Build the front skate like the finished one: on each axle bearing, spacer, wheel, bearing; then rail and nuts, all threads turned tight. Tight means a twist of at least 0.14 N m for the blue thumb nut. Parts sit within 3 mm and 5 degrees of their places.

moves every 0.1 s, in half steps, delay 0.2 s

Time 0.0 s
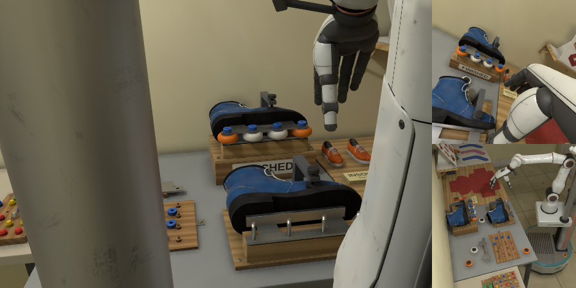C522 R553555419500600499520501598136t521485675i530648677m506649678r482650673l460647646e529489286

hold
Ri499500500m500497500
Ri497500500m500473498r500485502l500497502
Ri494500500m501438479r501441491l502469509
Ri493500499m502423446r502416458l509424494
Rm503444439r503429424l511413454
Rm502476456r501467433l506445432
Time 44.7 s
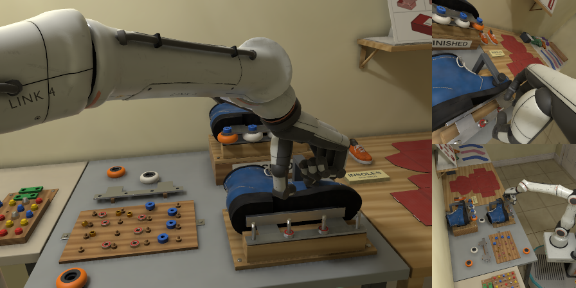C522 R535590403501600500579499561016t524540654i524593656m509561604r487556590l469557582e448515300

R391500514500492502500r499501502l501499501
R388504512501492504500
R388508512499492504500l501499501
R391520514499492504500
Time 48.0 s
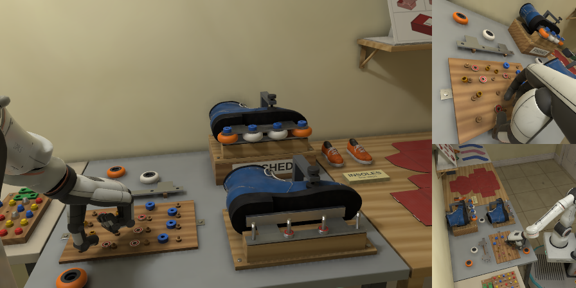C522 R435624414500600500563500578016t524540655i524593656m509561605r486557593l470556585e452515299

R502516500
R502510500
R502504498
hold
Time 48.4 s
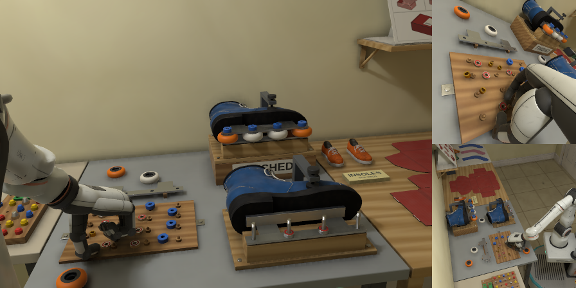C522 R435629414500600500563500578016t524540655i524593656m509561605r486557593l470556585e451515301

hold
R502498500i500501501
R502492502t500503500i500498501
Rt500505500i500496501
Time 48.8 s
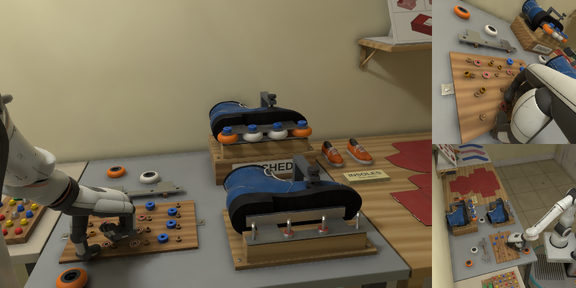C522 R435629414500600500563500578016t524540655i524593656m509561605r486557593l470556585e451515301

Ri500495500
Rt500503500i501495500
Rt500502500i501495500
Ri501495500
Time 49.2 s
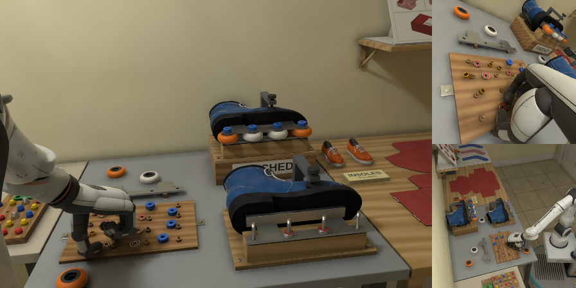C522 R435628415500600500563500578010t524544655i525589657m509562605r486557593l470556585e451515301

Rt500502500i500495500
Rt500503500i500495500
Rt500504500i500495500
Rt500501499i500498499
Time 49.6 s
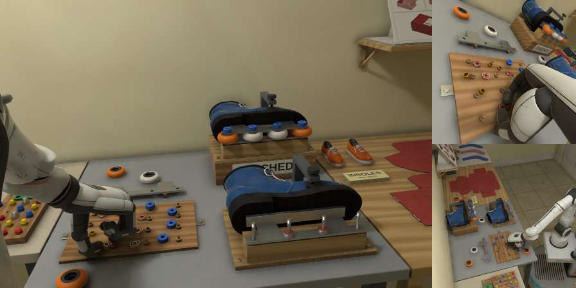C522 R435628415500600500563500578005t524546655i525584657m509562605r486557593l470556585e451515301

Rt501504497i501495496m500500497r500501498l500500498
Rt501508496i502492495m500499495r500500496l501500496
Rt501510496i502491496r500500496
Ri501492497m500500495r500500496l501501496
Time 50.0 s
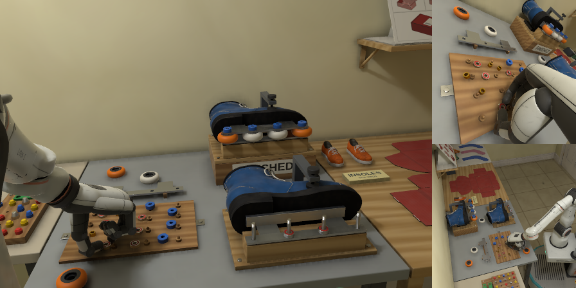C522 R435628415500600500563500578004t524546655i526582656m509562603r486557592l470556584e451515301

Rt501507497i501495498m500500495r500500496l501501496
Rt501505498i500496499r500501496
Ri501496498m500500496r500501496l500501497
Rm500500496r500501496l500501497
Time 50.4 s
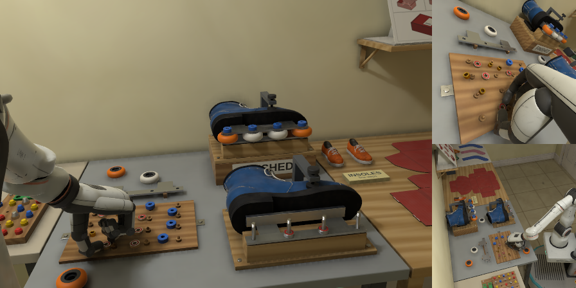C522 R435628415500600500563500578004t524546655i526582657m509561597r486557587l470557578e451515301

R500498500m500500496r500501496l500501497
R498494500m500501496r500501497l500501497
R496488501
R498480502m500502498r499502498l500501498
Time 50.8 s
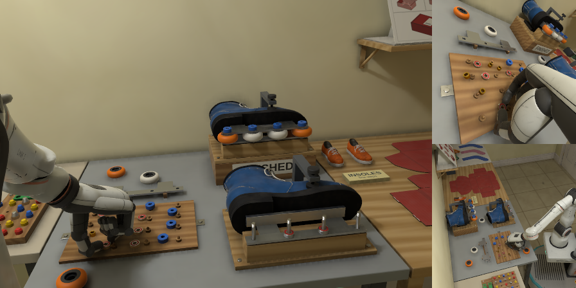C522 R435628415500600500563500578004t524546655i526582657m509561592r486558582l470558575e451515301

R512472500
R532464496
R558458494500504500500t501506498m500501499r500502499
R578454494t501506497
